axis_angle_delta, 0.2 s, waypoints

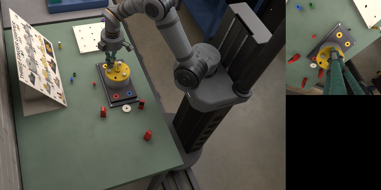R 413 -202 112, 0 0 -100, -3 -100 0, 9. Base. Camera 679 626 1138, -28 -49 -82, -93 33 12

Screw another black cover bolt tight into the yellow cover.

position: 0.0 0.0 0.0; rotation: 0.01 0.00 -1.00 29.7; gripper: 0.1
base: 0.0 -0.1 0.0
